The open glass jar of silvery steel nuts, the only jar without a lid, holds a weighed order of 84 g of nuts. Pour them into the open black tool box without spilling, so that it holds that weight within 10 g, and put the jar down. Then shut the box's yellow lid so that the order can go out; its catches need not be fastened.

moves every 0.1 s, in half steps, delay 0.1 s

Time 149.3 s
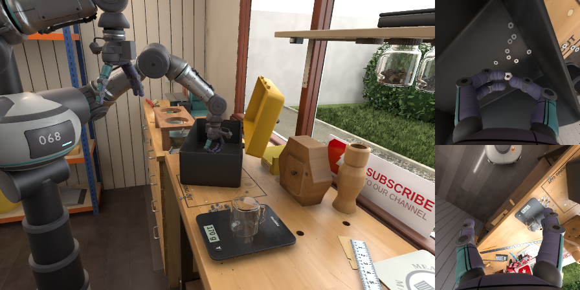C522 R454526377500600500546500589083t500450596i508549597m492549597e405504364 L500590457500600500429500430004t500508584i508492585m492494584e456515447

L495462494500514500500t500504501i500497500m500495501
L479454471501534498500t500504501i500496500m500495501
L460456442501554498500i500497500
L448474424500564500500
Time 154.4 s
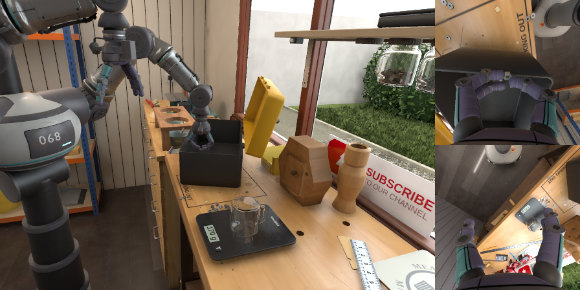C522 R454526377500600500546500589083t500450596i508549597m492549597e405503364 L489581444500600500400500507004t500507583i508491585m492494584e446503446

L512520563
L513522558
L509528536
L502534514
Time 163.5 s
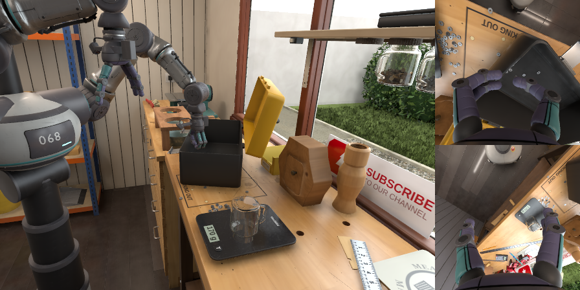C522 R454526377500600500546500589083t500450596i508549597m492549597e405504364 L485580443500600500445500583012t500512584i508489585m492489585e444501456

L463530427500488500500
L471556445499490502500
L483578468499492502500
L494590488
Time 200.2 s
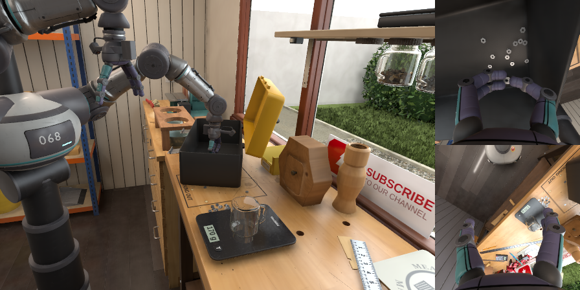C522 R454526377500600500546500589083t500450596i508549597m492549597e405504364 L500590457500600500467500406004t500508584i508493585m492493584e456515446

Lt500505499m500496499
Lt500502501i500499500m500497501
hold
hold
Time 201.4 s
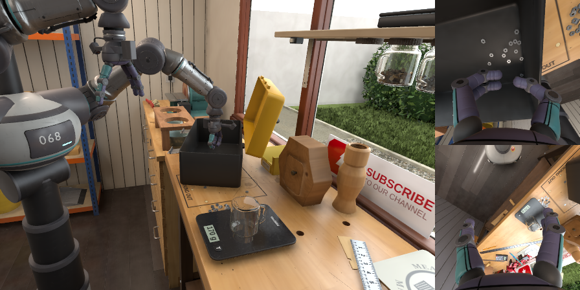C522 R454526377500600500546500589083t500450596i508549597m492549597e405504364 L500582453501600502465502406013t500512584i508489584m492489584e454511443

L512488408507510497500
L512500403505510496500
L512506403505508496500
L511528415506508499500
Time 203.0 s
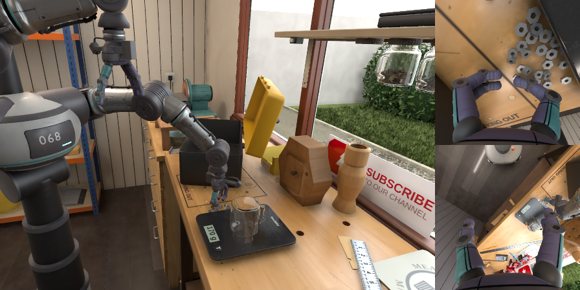C522 R454526377500600500546500589083t500450596i508549597m492549597e405504364 L505614421505599509454510412013t500512584i508489584m492489584e459538422

L501502508
L502500514
L504500518t500501501
L504500515
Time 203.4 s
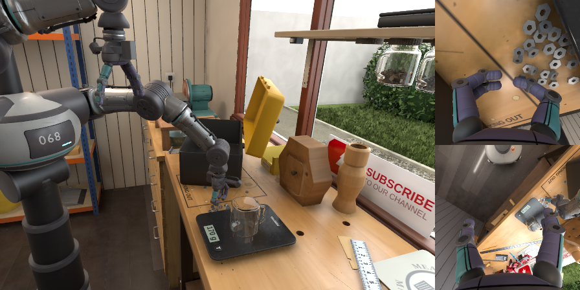C522 R454526377500600500546500589083t500450596i508549597m492549597e405504364 L505615423505599509454510412012t500512583i508489584m492489584e459538423

L503500510t500501501
L501494506
L499488502
L495488497496502502500
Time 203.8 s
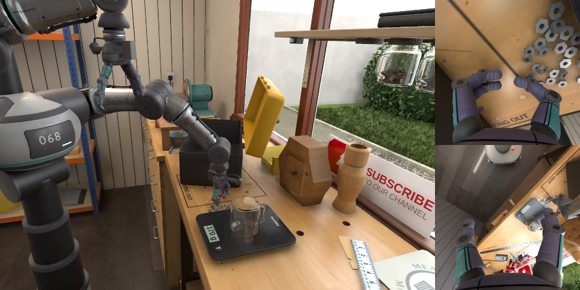C522 R454526377500600500546500589083t500450596i508549597m492549597e405504364 L506614425505599509454510412013t500513584i508489584m492489584e460537424

L491490491491504506500t500499500
L493492490488506506500
L491494491488506506500
L493496495492504504500
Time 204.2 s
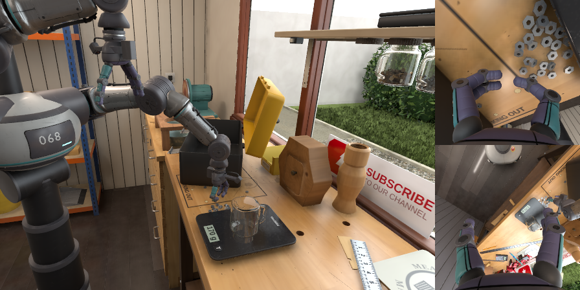C522 R454526377500600500546500589083t500450596i508549597m492549597e405504364 L504612423502600503452504413013t500513584i508489584m492489584e460535426

hold
hold
L500500500
L501500498503500500500
L503502492511494495500
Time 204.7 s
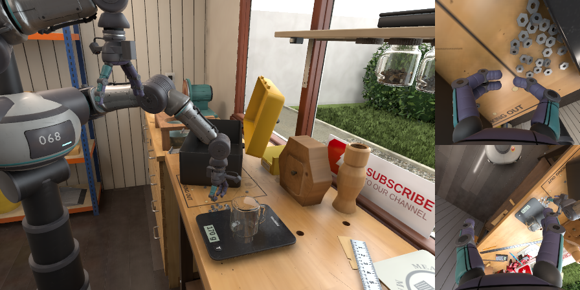C522 R454526377500600500546500589083t500450596i508549597m492549597e405504364 L504612422500600500450500413013t500512584i508489584m492489584e460534427

L505506486517490490500
L503510490513494492500
L501512496505498496500
L500510500
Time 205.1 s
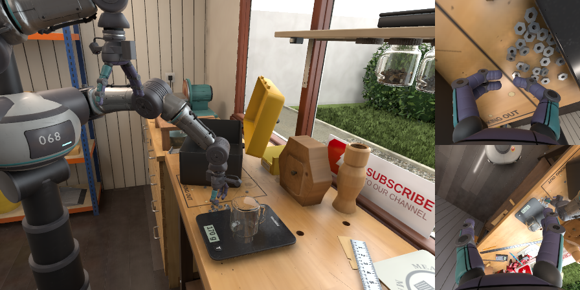C522 R454526377500600500546500589083t500450596i508549597m492549597e405504364 L504613420504600509454510412013t500512584i508489584m492489584e459537422

L499508502
hold
L500504500t500501501
Lt500502501
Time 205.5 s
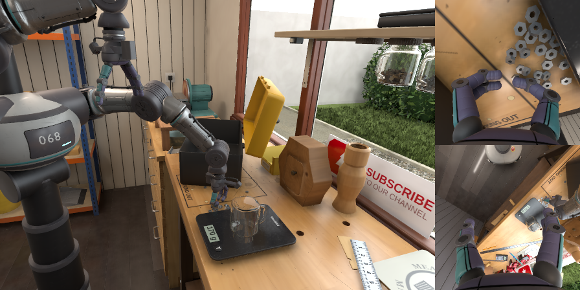C522 R454526377500600500546500589083t500450596i508549597m492549597e405503364 L505615420505599509454510412012t500511583i508489584m492489584e459538421

hold
Lt500503502
L499502504
L501502508t500503503
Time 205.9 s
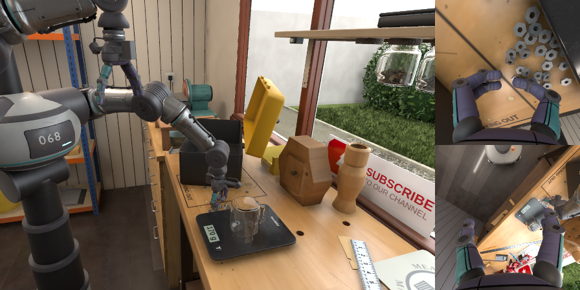C522 R454526377500600500546500589083t500450596i508549597m492549597e405503364 L505615420505599509454510412012t500511582i508489584m492489584e459538421

L502502514
L504502522
L504502522
L503502517t500501502
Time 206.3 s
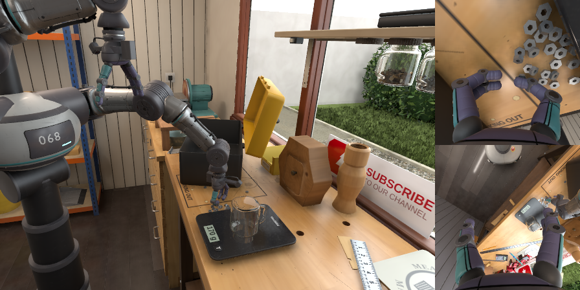C522 R454526377500600500546500589083t500450596i508549597m492549597e405503364 L505615423505599509454510412014t500513584i508489584m492489584e460538423

L501498508
L500490503
L495486497494504505500t500499500
L486484488483508510500t500498499
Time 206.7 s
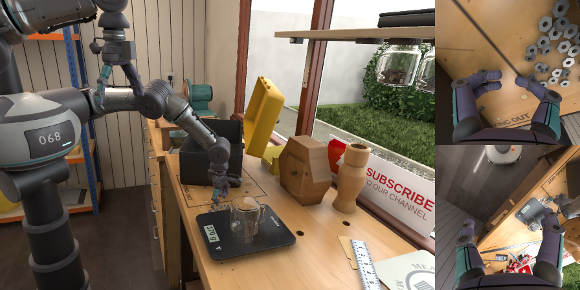C522 R454526377500600500546500589083t500450596i508549597m492549597e405504364 L506614425505599509454510412015t500514586i508489584m492489584e460537424

L487488491484508508500
L493496495t500499499
hold
Lt500500499
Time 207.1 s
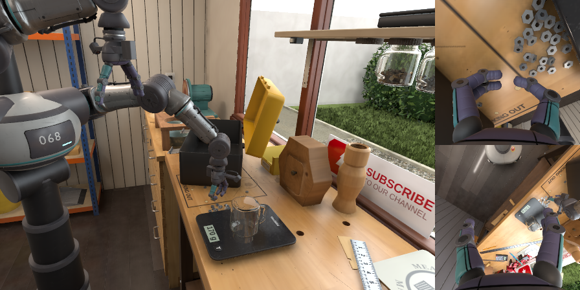C522 R454526377500600500546500589083t500450596i508549597m492549597e405504364 L504612423500600500450500413013t500513585i508489584m492489584e460534427

hold
L502498494497506498500
L504498483495516497500
L509498470491528496500
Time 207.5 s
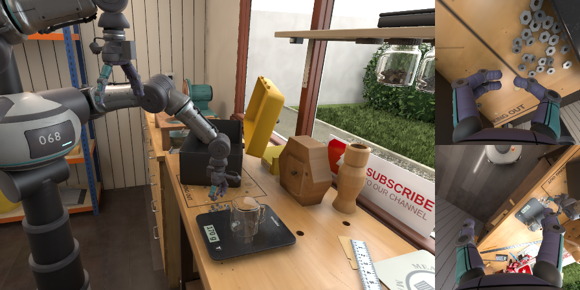C522 R454526377500600500546500589083t500450596i508549597m492549597e405504364 L504612423500600500449500414013t500513584i508489584m492489584e460534427

L511496456486540492500
L514498453484546491500
L514502456486544492500
L508506471492528494500
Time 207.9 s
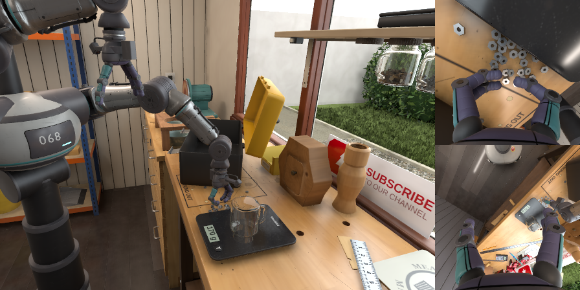C522 R454526377500600500546500589083t500450596i508549597m492549597e405503364 L506612414504599490427496432013t500513584i508489584m492489584e461535428

L501510488497512498500
L501508496
L502502494
L503500490
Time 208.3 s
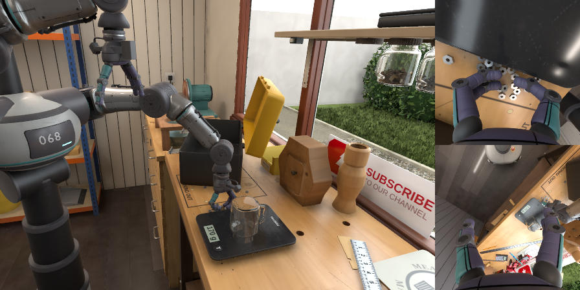C522 R454526377500600500546500589083t500450596i508549597m492549597e405504364 L508613410504599485418495442013t500513584i508489584m492489584e462539428

L503500485
L505500479
L509500474
L509500474
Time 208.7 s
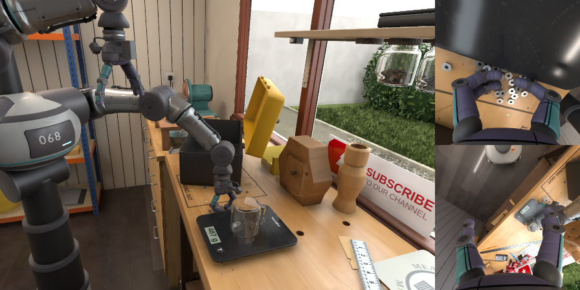C522 R454526377500600500546500589083t500450596i508549597m492549597e405503364 L508613408504599485418495443013t500512584i508489584m492489584e462541427

L509500474t500500501
L509500474
L507500476
L506500482
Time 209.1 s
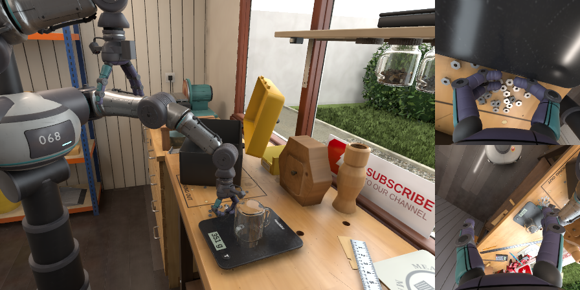C522 R454526377500600500546500589083t500450596i508549597m492549597e405503364 L510613403504599485418495443013t500512584i508489584m492489584e461546425

L505500486
L501498496
L499494504
L500484517501492496500
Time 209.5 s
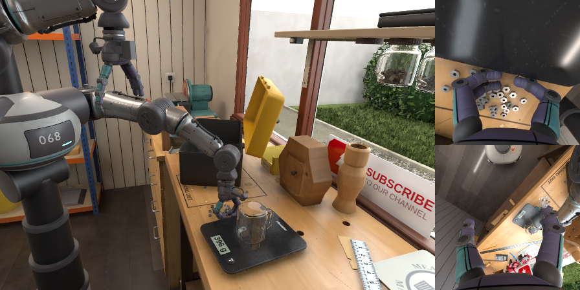C522 R454526377500600500546500589083t500450596i508549597m492549597e405504364 L511613400504599485418495443013t500512584i508489584m492489584e461548424

L501472530503484492500
L503466537503478490500
L509466536504476488500
L509472529503478490500
